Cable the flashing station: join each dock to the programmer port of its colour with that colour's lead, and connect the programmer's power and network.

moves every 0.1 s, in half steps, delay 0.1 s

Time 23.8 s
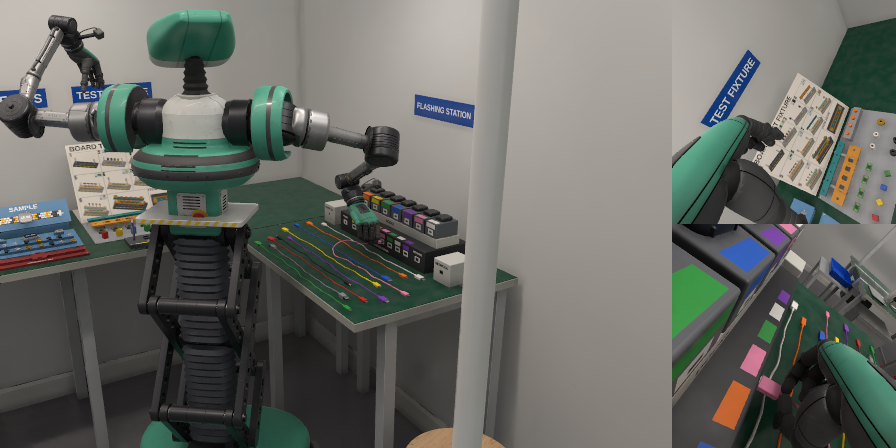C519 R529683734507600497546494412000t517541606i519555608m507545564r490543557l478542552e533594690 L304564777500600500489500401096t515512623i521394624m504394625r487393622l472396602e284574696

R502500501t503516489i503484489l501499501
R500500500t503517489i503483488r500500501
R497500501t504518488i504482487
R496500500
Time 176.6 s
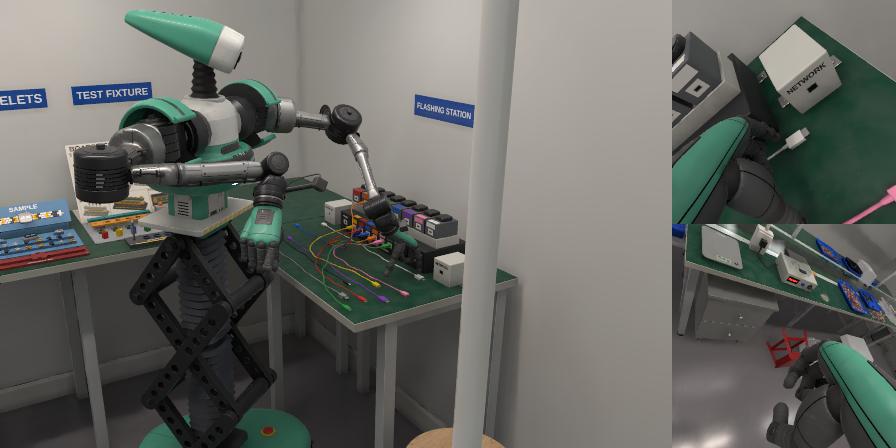C519 R470629544500600500488500401008t518530607i518564608m506544574r490540566l479539560e395574536 L551685684493600494414491449072t515512623i515394623m507457574r490459565l479461560e506588741

L493510496
L488504492
L480500487
L474500485
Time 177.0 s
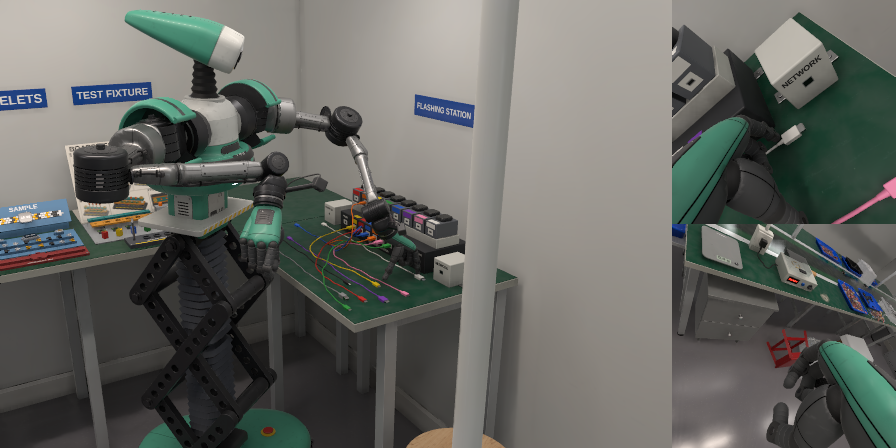C519 R470629544500600500488500401008t518530607i518564608m506544574r490540566l479539560e395574536 L549686683493600494414491449072t515512623i515394623m507457574r490459565l479461560e507589740

L472500484
L475500487
L485500490502500501500i500501500
L495498497i500501501
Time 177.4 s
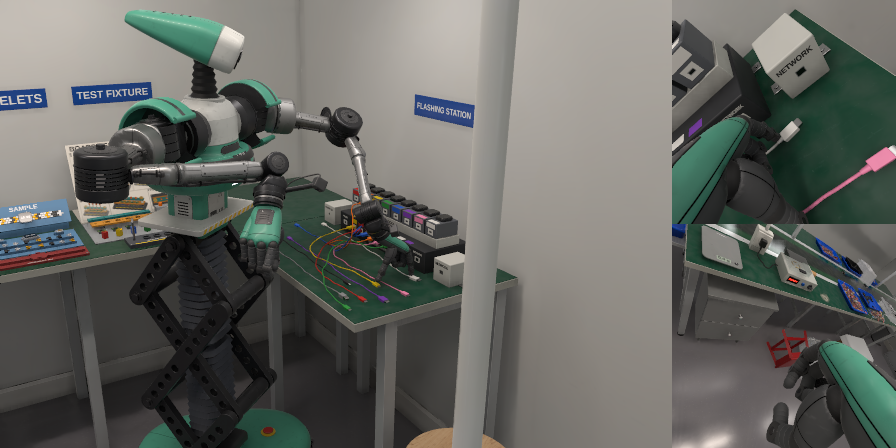C519 R470629544500600500488500401008t518530607i518564608m506544574r490540566l479539560e395574536 L544687680493600495414491449072t515512623i515394623m507457574r490459565l479461560e507590739

L503488502
L507478504
L505474503
L503478502
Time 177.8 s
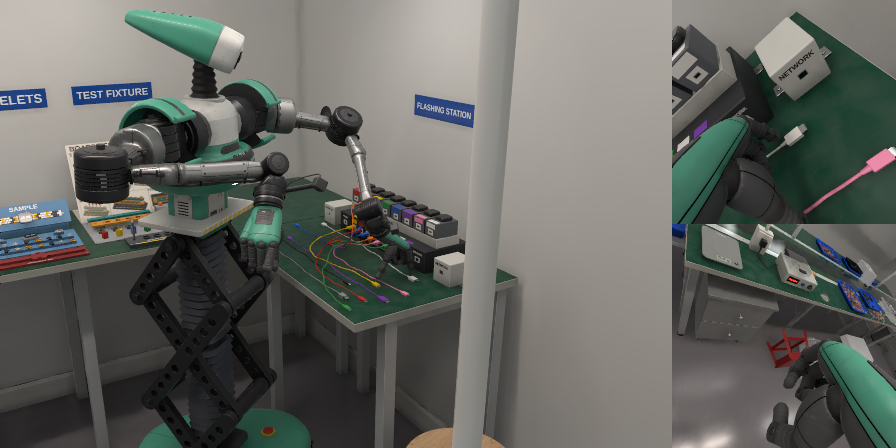C519 R470629544500600500488500401008t518530607i518564608m506544574r490540566l479539560e395574536 L545683680493600495414491449071t515512623i515395624m507457574r490459565l479461560e507588740

L502486501
hold
hold
hold
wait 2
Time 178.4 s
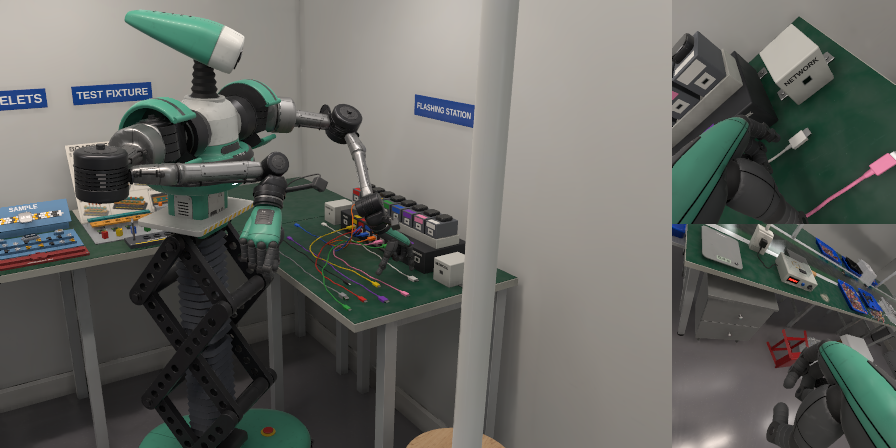C519 R470629544500600500488500401008t518530607i518564608m506544574r490540566l479539560e395574536 L545681680493600495414491449071t515512623i515395624m507457574r490459565l479461560e507587741

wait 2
Lt500494502i500507502
Lt500489502i500513502
Lt500486501i500516498
Li500511495
Li500510488
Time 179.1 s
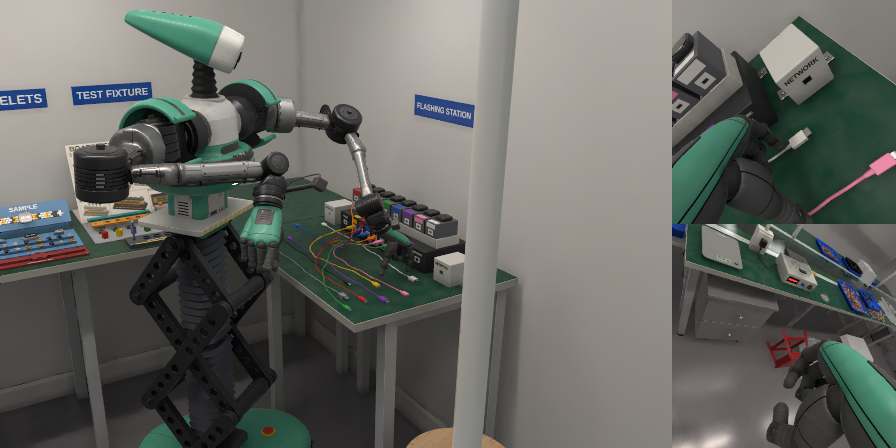C519 R470629544500600500488500401008t518530607i518564608m506544574r490540566l479539560e395574536 L545682680492600495414491449048t515497626i515412623m507457574r490459565l479461560e507588741

Lt500498497i501511485
Lt500494492i501510488
Lt500488483i501509494
Lt500490485i501509499
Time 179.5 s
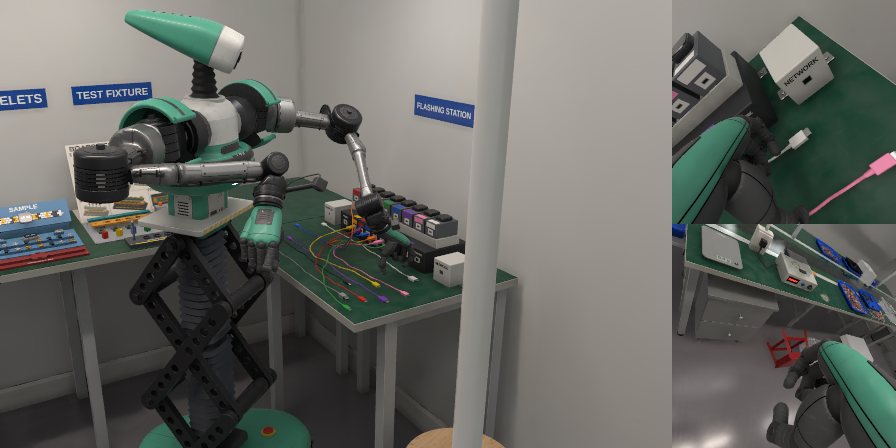C519 R470629544500600500488500401008t518530607i518564608m506544574r490540566l479539560e395574536 L545682680493600495414491449033t516489617i516426608m507457574r490459565l479461560e507588741

Lt501490490i502510500
Lt501491496i500505500
Lt501490499i500504500
Lt501490500i500502500
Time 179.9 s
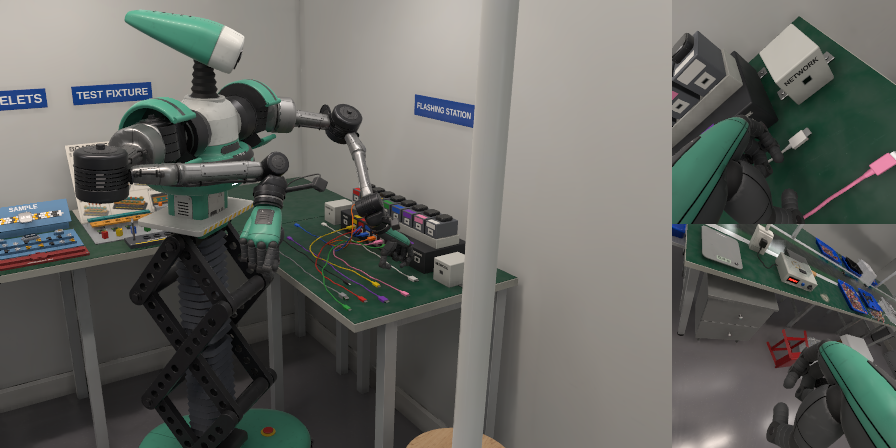C519 R470629544500600500488500401008t518530607i518564608m506544574r490540566l479539560e395574536 L545682680493600495414491449016t517477606i517434608m507457574r490459565l479461560e507587741

Lt500500499i501505498
Lt500503500i500501500
Lt500499500
hold
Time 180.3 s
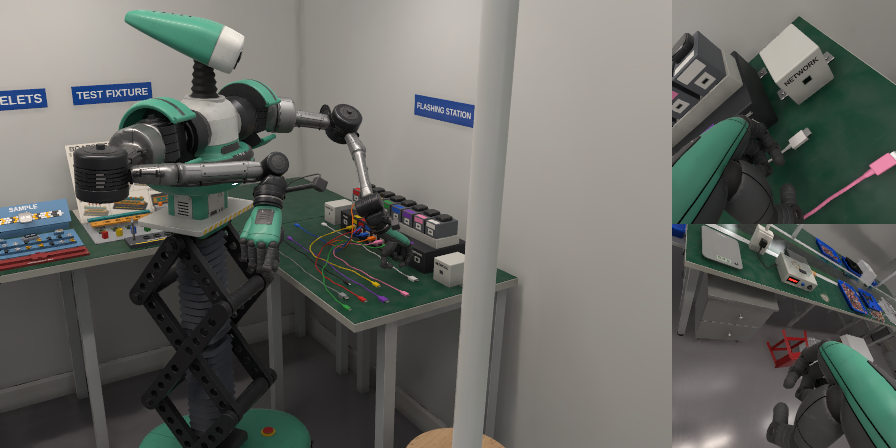C519 R470629544500600500488500401008t518530607i518564608m506544574r490540566l479539560e395574536 L545682680493600495414491449013t517475607i518437608m507457574r490459565l479461560e507587741

Lt501495500
Lt501494497i501506497m500500499r500500499l500500499
Lt500499500i500499500m499500500r500500501l500501500
Lm500500501
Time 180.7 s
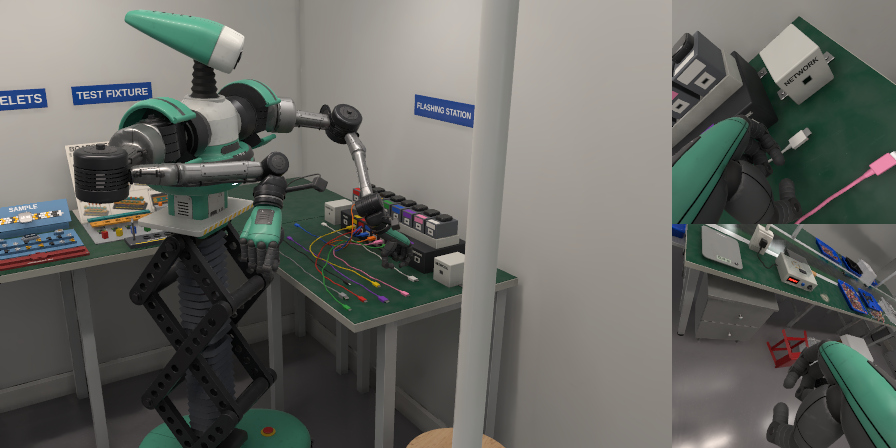C519 R470629544500600500488500401008t518530607i518564608m506544574r490540566l479539560e395574536 L545682680493600495414491449005t518469605i518439606m506457573r490459565l479461559e507587741

Lm500500501
Li500499500
hold
hold
Ll500499500
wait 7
L502500501
L506502506501500498500
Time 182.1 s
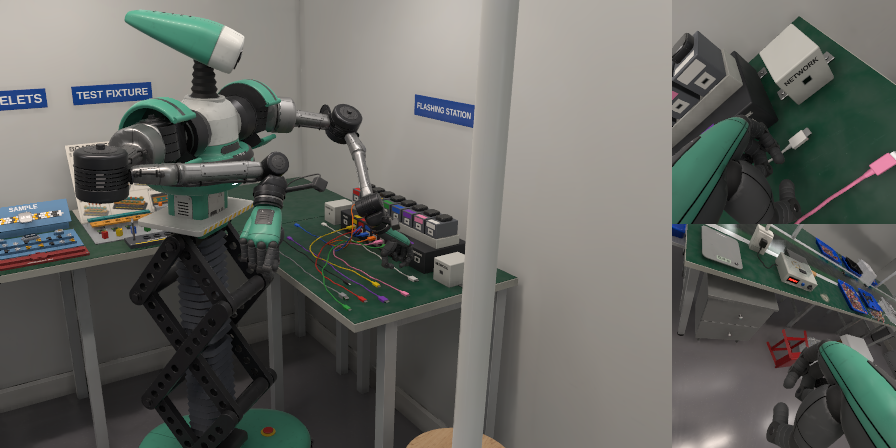C519 R470629544500600500488500401008t518530607i518564608m506544574r490540566l479539560e395574536 L545682680493600495414491449009t517470607i518436608m506457574r490459566l478461560e507587741

L512504515503500495500
L520508525504500493500
L527510532504500491500
L529512536504500491500
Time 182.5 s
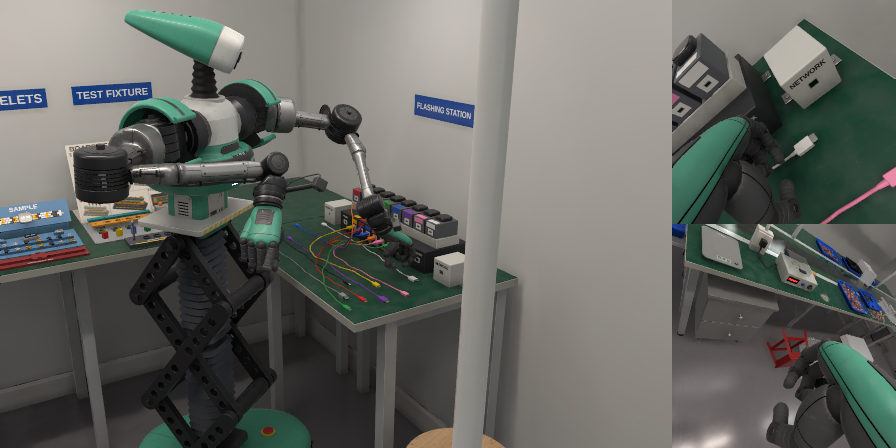C519 R470629544500600500488500401008t518530607i518564608m506544574r490540566l479539560e395574536 L549683685497600497414496449009t517470607i518436608m506457574r490459566l478461560e506588742

L524510530505500492500
L518506521504498493500
L510502511
hold
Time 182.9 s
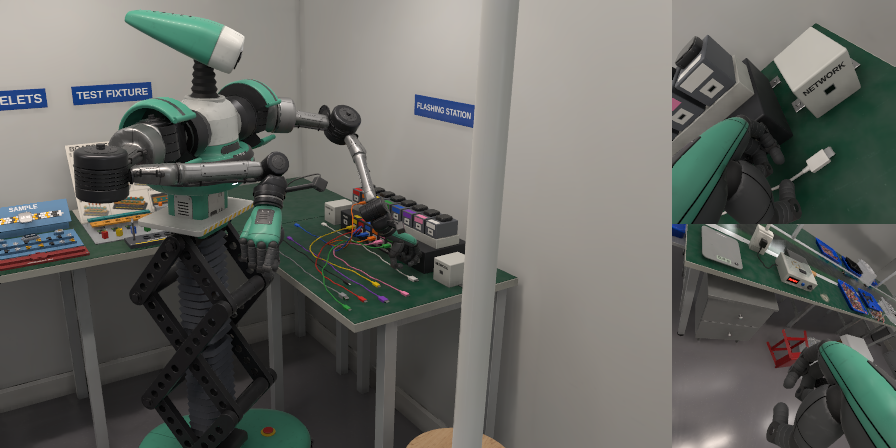C519 R470629544500600500488500401008t518530607i518564608m506544574r490540566l479539560e395574536 L553685689501600500414501448008t517470607i518437607m506457574r490459566l478461560e506589742

hold
hold
L507508497500498500500i499498501
L510520492499494502500
L514530490499492502500
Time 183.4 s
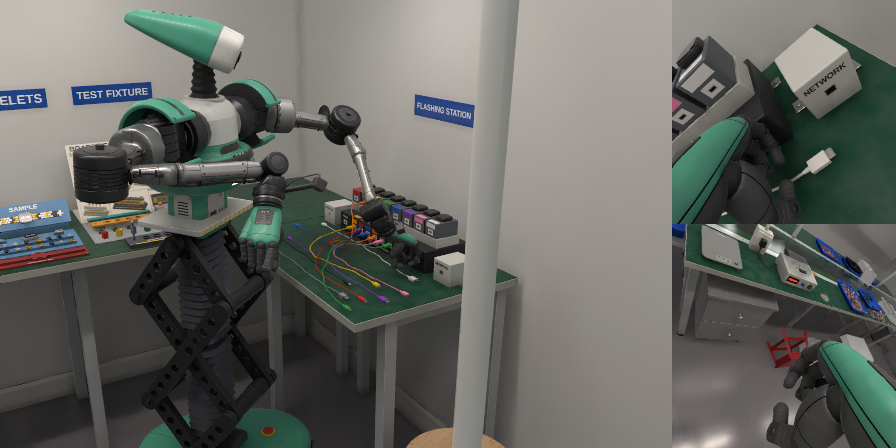C519 R470629544500600500488500401008t518530607i518564608m506544574r490540566l479539560e395574536 L553686688502600500415502447008t517470607i518437608m506457574r490459566l478461560e506590741

L514534490499492502500
L510528495499494502500i499497500
L507522500
hold
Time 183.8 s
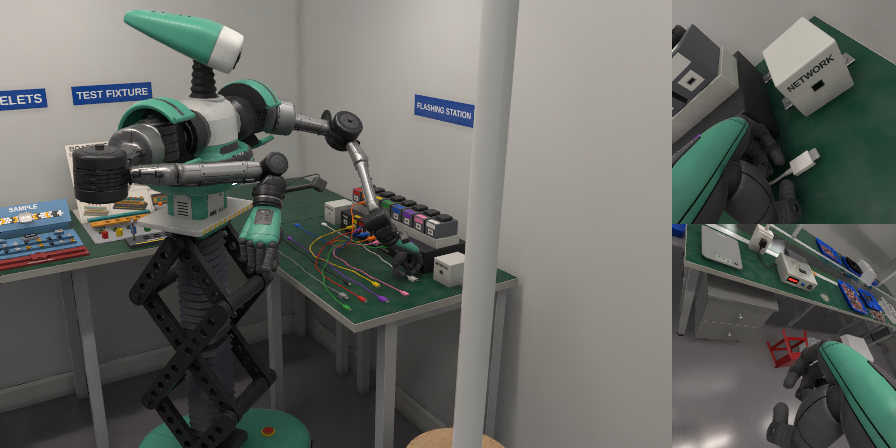C519 R470629544500600500488500401008t518530607i518564608m506544574r490540566l479539560e395574536 L555691686502600500417501444008t517470607i518437608m506457574r490459566l478461560e507593736

hold
Lt501500500i499496501
hold
Lt501497500i500501501
Lt500495500i500504500
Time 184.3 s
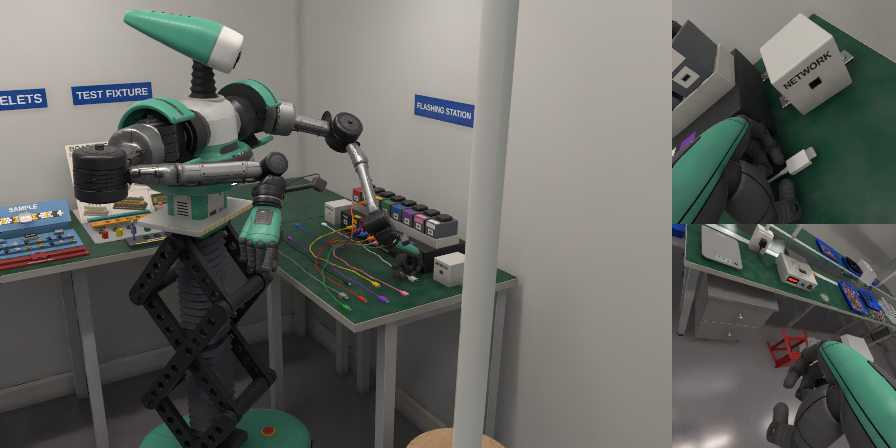C519 R469629544500600500488500401008t518530607i518564608m506544574r490540566l479539560e395574536 L555692686502600500417502444008t517470606i518437607m506457574r490459566l478461560e507593736

hold
Li501505500
Lt500498500i500504501
Lt500498500i500504501
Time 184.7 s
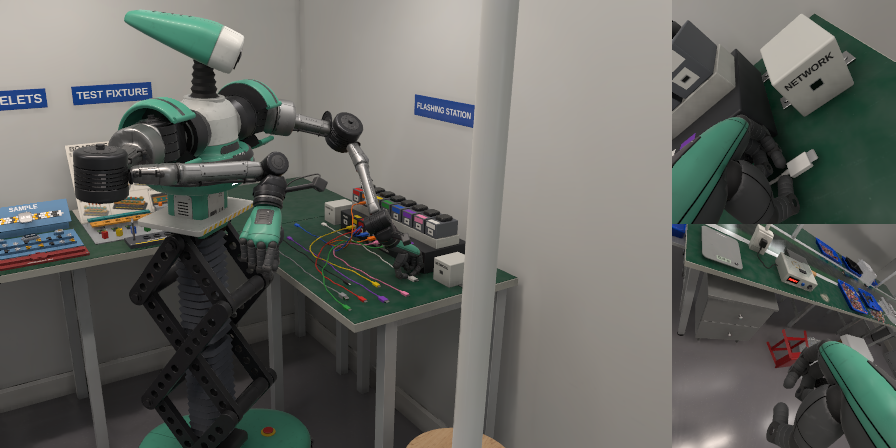C519 R470629544500600500488500401008t518530607i518564608m506544574r490540566l479539560e395574536 L555692687502600500417502444000t517465606i519443607m506457574r490459566l478461560e507593736

Lt500498500i500504500
Lt500497500i500505500
Lt500497500
Lt500497500
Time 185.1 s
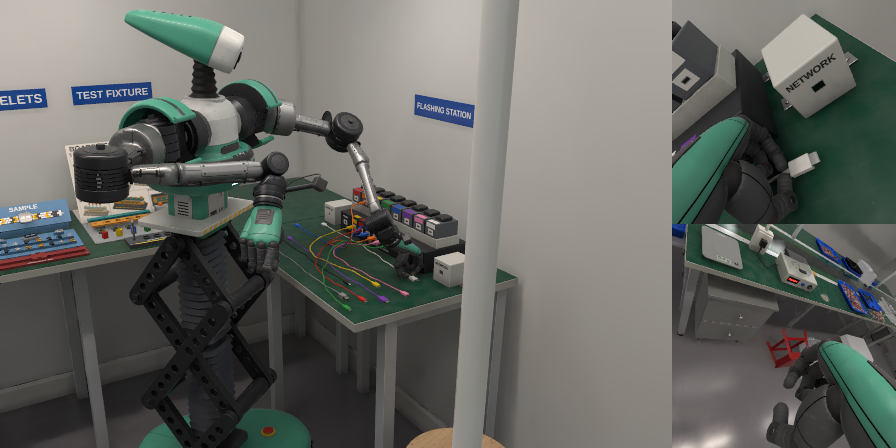C519 R470629544500600500488500401008t518530607i518564608m506544574r490540566l479539560e395574536 L556692687502600500417501444000t517463607i519446608m506457574r490459566l478461560e507593736

Lt501497498i501504498m500500499r500500499
Lt501497498i501505498m500500498r500500498l501500499
Lt501497498l501500498
Lm500500498r500500498
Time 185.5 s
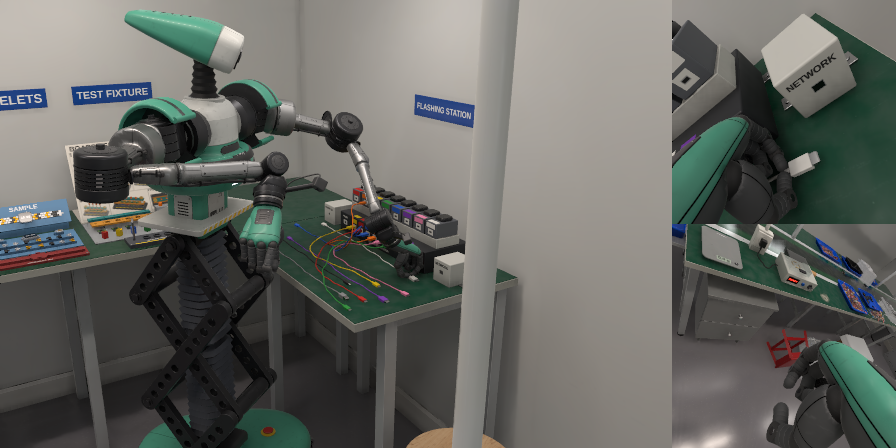C519 R470629544500600500488500401008t518530607i518564608m506544574r490540566l479539560e395574536 L556692687502600500417501444000t518462606i519447608m506457572r490459565l479461558e507593736

hold
Ll500500499
Lr500500499
hold
L497500498
L495496497
L495486497500494500500
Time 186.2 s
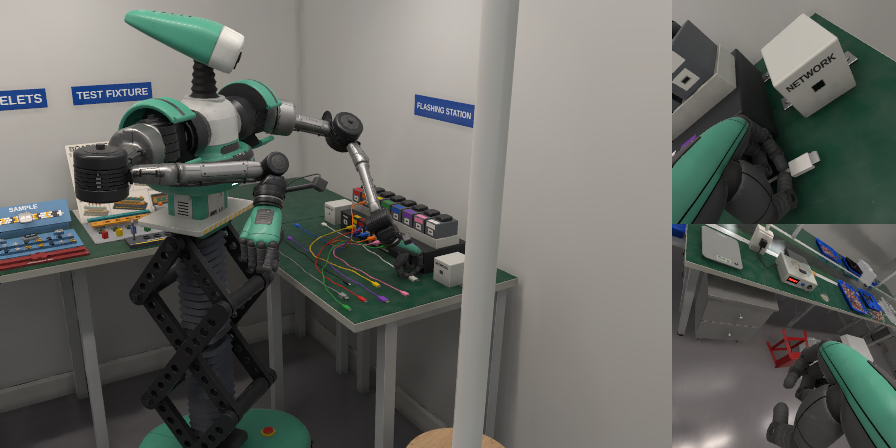C519 R470629544500600500488500401008t518530607i518564608m506544574r490540566l479539560e395574536 L555691687501600500417501444000t518462606i519447608m507457571r490460563l479461557e507593737

L495474497500488500500
L495466497500480500500
L492462495500472500500
L490462493501464498500
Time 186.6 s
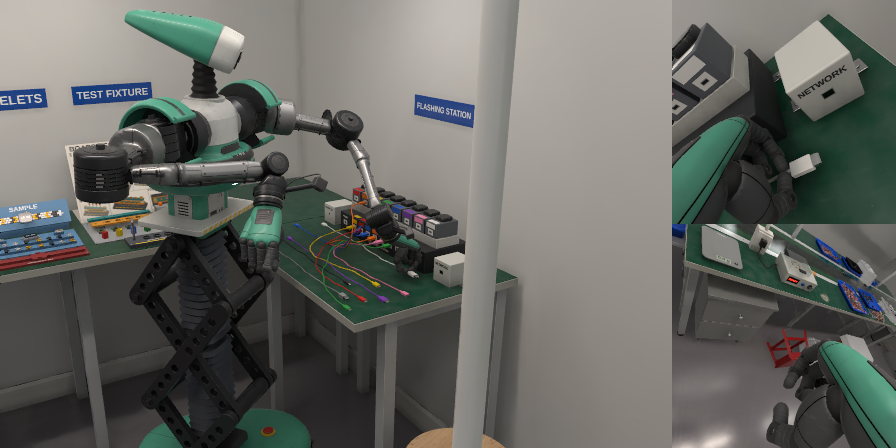C519 R470629544500600500488500401008t518530607i518564608m506544574r490540566l479539560e395574536 L554685687501600500425501433000t518462606i519447608m507457571r490460563l479461557e508591736

L489464495499462497500
L486470500499460497500
L483476508501460498500
L478484516500460500500
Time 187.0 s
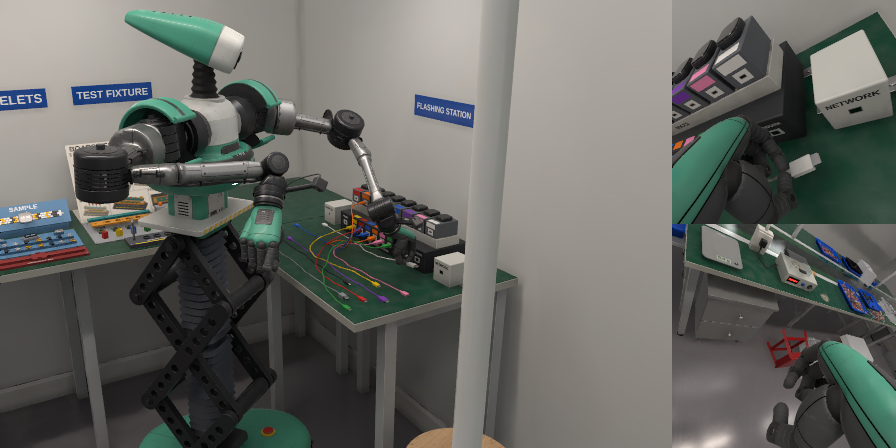C519 R470629544500600500488500401008t518530607i518564608m506544574r490540566l479539560e395574536 L551679686503600500447502415000t518462606i519448608m507457571r490460563l479461557e508591734

L473492523500460500500
L472496529499460497500e497500508
L472498529499462497500
L472498529501462498500
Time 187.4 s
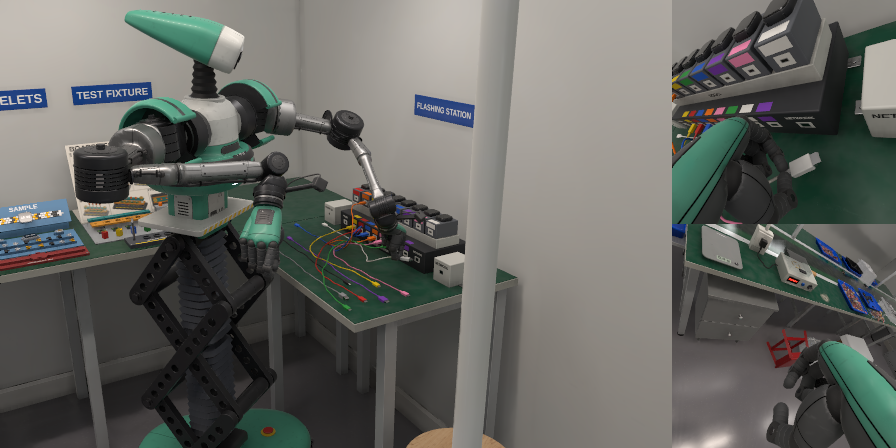C519 R470629544500600500488500401008t518530607i518564608m506544574r490540566l479539560e395574536 L546678692505600500472501404000t518462606i519448608m507457571r490460563l479461557e508591736

L470498528500460500500
L472498529500460500500
L472498529498460499500
L472498529501460498500
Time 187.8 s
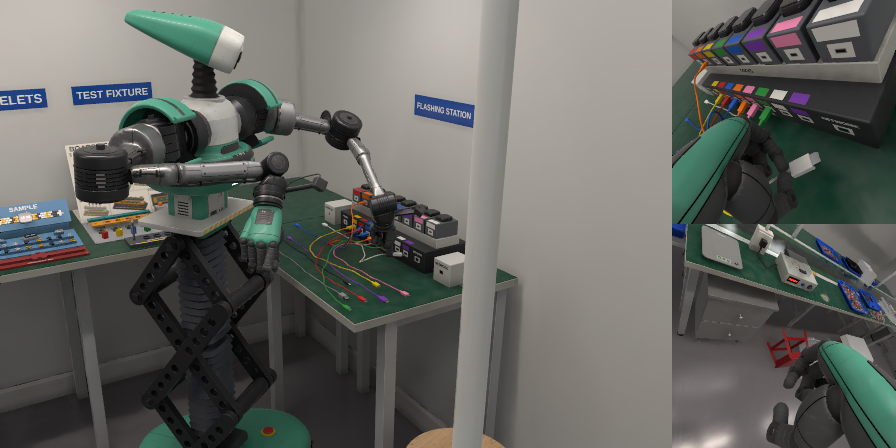C519 R470629544500600500488500401008t518530607i518564608m506544574r490540566l479539560e395574536 L540678698505600501500501400000t518462606i519448608m507457571r490460563l479461557e506592739

L472498529499460497500
L470498528498460499500
L472498529498460499500
L474498529500462500500
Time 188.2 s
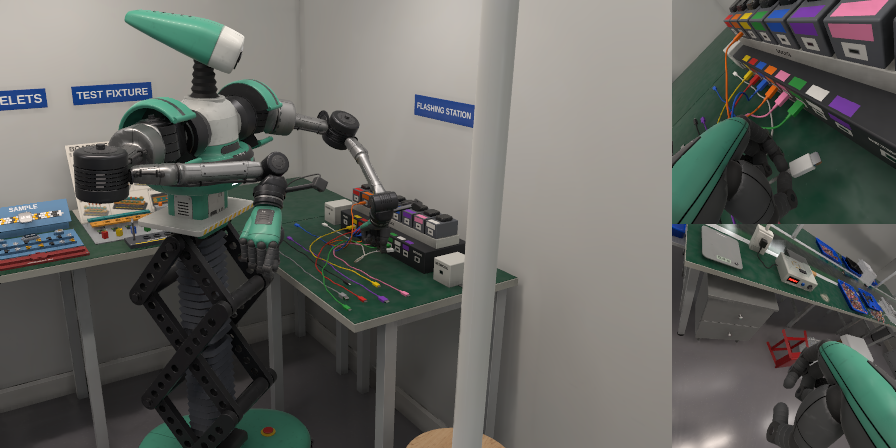C519 R470629544500600500488500401008t518530607i518564608m506544574r490540566l479539560e395574536 L534677704506600501528500404000t518462606i519448608m507457571r490460563l479461557e504593744

L477502528501464498500
L489508528501470498500
L500516529500476500500
L516522527500486500500
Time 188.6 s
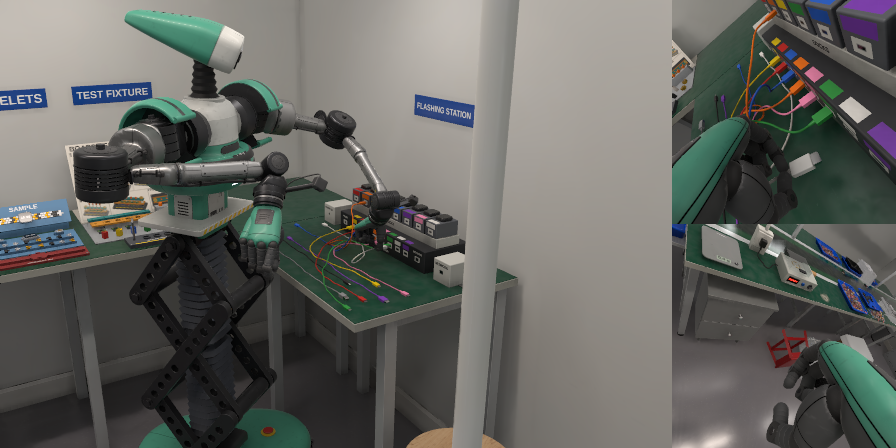C519 R470629544500600500488500401008t518530607i518564608m506544574r490540566l479539560e395574536 L532679710507600503548500412000t518462606i519448608m507457571r490460563l479461557e502593747

L525526523500494500500
L525522516500498500500
L517514511
L508506505
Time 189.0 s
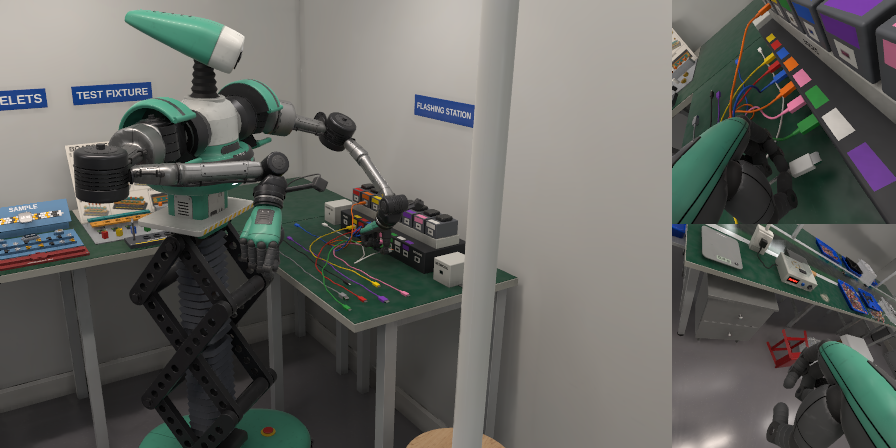C519 R470629544500600500488500401008t518530607i518564608m506544574r490540566l479539560e395574536 L536684713506600503551500414000t518462606i519448608m507457571r490460563l479461557e502595746

hold
hold
hold
L503498499502494504500
L506498502503486507500
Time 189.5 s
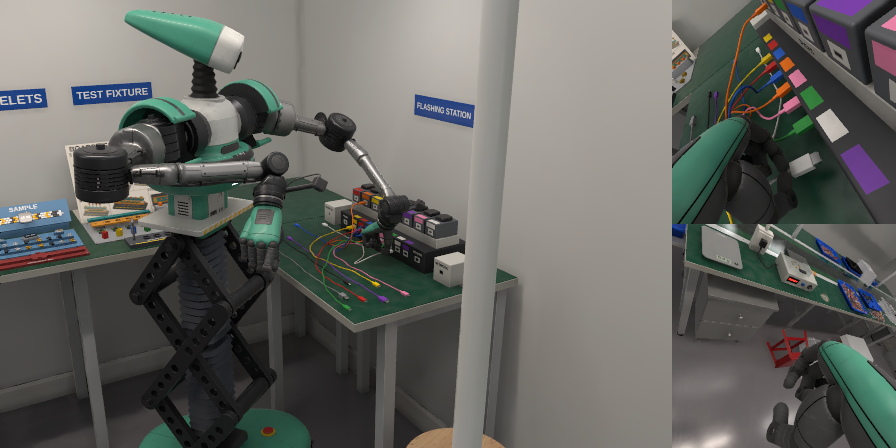C519 R470629544500600500488500401008t518530607i518564608m506544574r490540566l479539560e395574536 L537684714506600504552500415000t518462606i519448608m507457571r490460563l479461557e502595746

L509498504505484508500
L509500504504488505500
L511500505
L510500507
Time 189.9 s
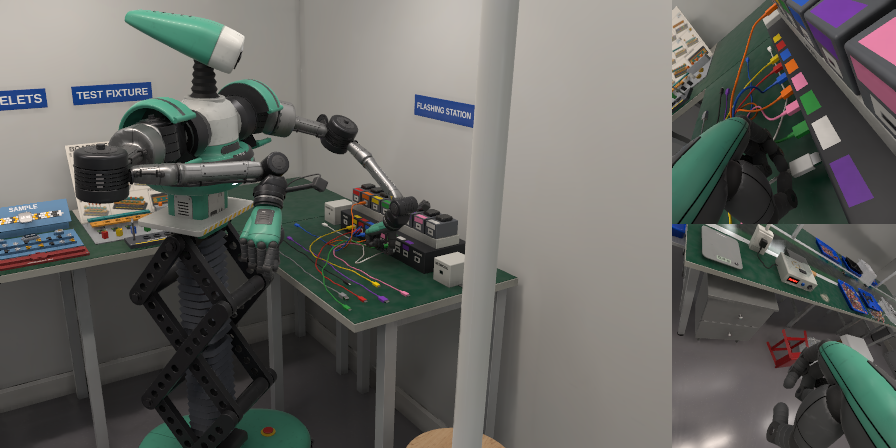C519 R470629544500600500488500401008t518530607i518564608m506544574r490540566l479539560e395574536 L539684715501600507559505420000t518462606i519448608m507457571r490460563l479461557e503596743

L510500507
L508500505
L507498504
L507498504
